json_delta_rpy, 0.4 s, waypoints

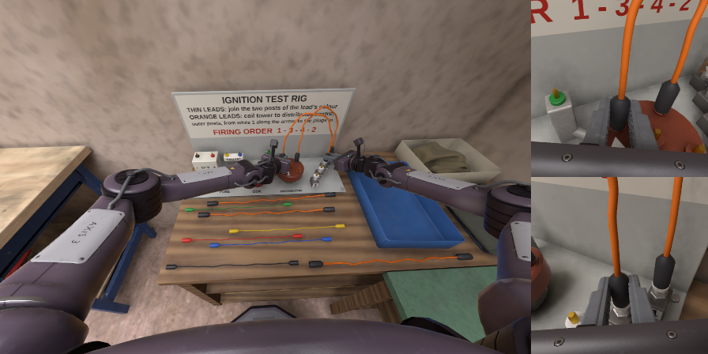R 726 -329 101, 77 47 -42, 52 -85 0, 18. L 715 -116 120, 81 -41 -42, -45 -89 0, 19. Base. Head -3 48. Camera 137 -8 644, 66 -4 -75, -6 -100 0

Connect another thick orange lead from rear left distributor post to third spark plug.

{"right": {"position": {"x": -1.4, "y": 0.6, "z": 2.3}, "rotation": {"roll": 0.1, "pitch": 0.0, "yaw": 0.0}, "grip": 0.30}, "left": {"position": {"x": 0.4, "y": 1.4, "z": 3.6}, "rotation": {"roll": 0.1, "pitch": -0.3, "yaw": 0.1}, "grip": 0.26}}
